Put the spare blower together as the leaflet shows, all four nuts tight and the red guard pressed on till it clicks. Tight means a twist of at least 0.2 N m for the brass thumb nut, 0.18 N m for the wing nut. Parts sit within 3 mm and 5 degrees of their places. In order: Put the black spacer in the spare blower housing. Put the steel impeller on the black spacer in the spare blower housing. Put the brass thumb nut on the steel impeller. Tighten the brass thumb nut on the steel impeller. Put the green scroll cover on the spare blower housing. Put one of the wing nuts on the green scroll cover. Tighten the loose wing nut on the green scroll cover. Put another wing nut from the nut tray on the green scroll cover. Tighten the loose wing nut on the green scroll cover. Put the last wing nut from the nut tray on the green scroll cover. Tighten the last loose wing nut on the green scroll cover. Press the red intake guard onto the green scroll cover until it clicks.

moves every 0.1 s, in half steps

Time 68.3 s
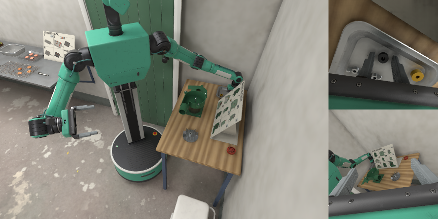C546 R423656384595511530523540411110e330712424 L645787561499600500400499501035e558699565

L498502500
hold
hold
L498496501500500500466
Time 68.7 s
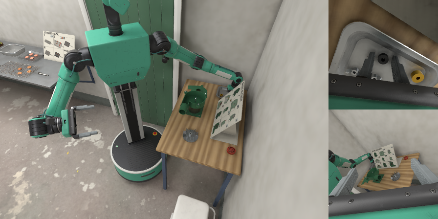C546 R423656384595511530523540411110e330712424 L646787560500600500400500501035e558699564

hold
hold
hold
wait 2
L498494501
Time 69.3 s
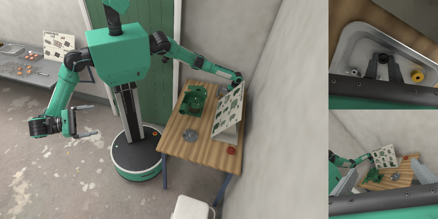C546 R423656384595511530523540411110e330712424 L645787560499600500400499501020e558699564

L498478501
L498464501
L498470501
hold
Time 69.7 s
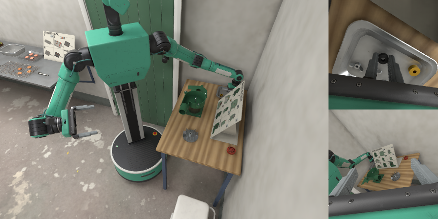C546 R423656384595511530523540411110e330712424 L645782560500600500400500501020e557698568

hold
hold
R498496501 L498494501
R496484501e500486500 L498482501e499488498
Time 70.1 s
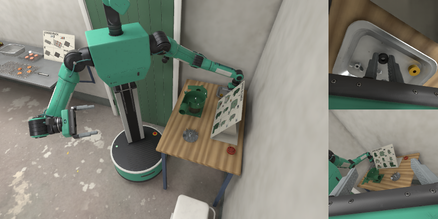C546 R423655384595511530523540411110e330712424 L645781560499600500400499501020e557698568

R495468503e500470500 L498468501e499472496
R495456503e500458498 L498454500e500460498
R498448501e502454492 L498446501e499456506
R498450501e501456494 L498450501e499456504
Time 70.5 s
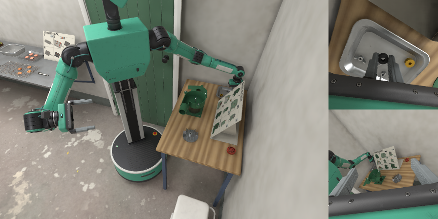C546 R423646384595511530523540411110e330704423 L645772561500600500400500501020e557690568

R498454501e501456496 L498452500e500458500
R496458501e500458500 L498456500e500458498
R496460501e500460500 L498458501e500460498
R496458501e500460500 L498456501e500460498
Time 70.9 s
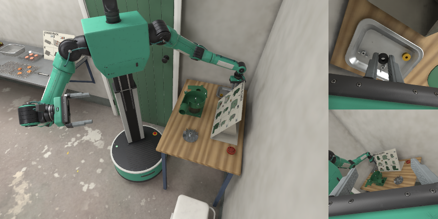C546 R423637384595511530523540411110e330694423 L645763560500600500400500501020e557681568

R498460501e502460500 L498458501e500460498
R498460501e502460500 L498458501e500458498
R498462501e501460502 L498462501e501460496
R496470501e501464506 L498470501e504462491
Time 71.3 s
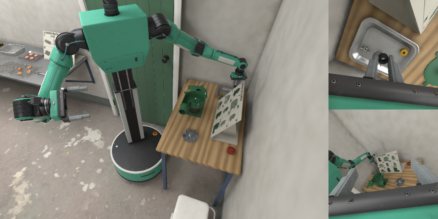C546 R423628384595511530523540411110e330686423 L645755561499600500400499501020e557673568

L498484500
hold
hold
hold
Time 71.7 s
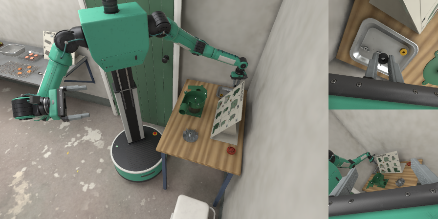C546 R423628384595511530523540411110e330684424 L646754560499600500400499501020e557670567

hold
L473494494500490500500
L445490481500476500500
L417484470500462500500
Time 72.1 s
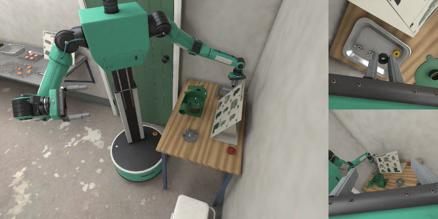C546 R424628384595511530523540411110e330684424 L638753557500600501401500489020e552672572

L400476462498450500500
L388474459500440500500
L387472457500434502500
L385470455500430502500e400550505
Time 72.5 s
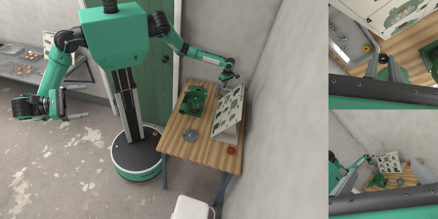C546 R423628384595511530523540411110e330684424 L615748548501600501415501447020e531680581

L389470456498428501500
L386472453498426501500
L388474453500426502500
L385476455499426504500
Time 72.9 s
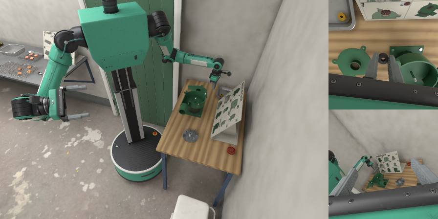C546 R423628384595511530523540411110e330683424 L595743540501600500449501414020e509691578

L385482455499428504500
L386492453500430502500
L386504453500434502500
L403524459500444502500
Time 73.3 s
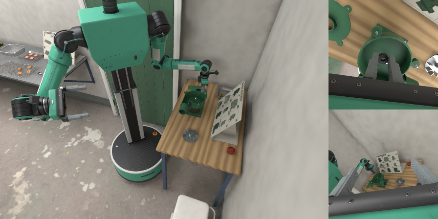C546 R423628383595511530523540411110e330683424 L568741529501600500503500400020e486699567

L419540467500454502500
L448544477500466502500
L474538490500478500500
L490524498
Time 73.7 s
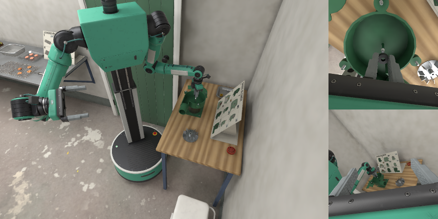C546 R423628383595511530523540411110e330683424 L558750525500600500525500403020e471701558

hold
hold
hold
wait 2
L501500502
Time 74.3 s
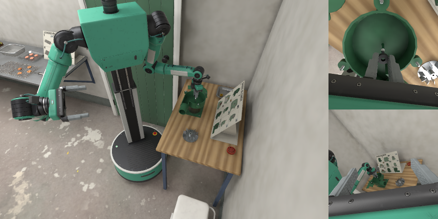C546 R423628383595511530523540411110e330683424 L558750525500600500525500403020e471701557

L503500505
hold
hold
hold
L501502502
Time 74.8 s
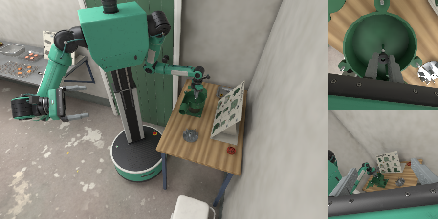C546 R423628383595511530523540411110e330683424 L558750525500600500525500403020e471701557

L503506503
L503508503500500498500
L503510505
L503510505
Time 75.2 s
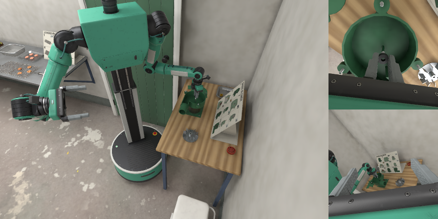C546 R423628383595511530523540411110e330683424 L559752525501600500525500403020e471701557

L503510503
L501510502
L500510502
L500510502
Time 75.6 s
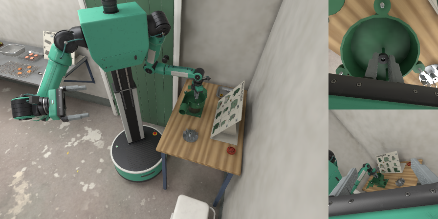C546 R423628383595511530523540411110e330683424 L559754526501600500525500403020e471701557

L501510502
L501510502
L500510502
L500510502
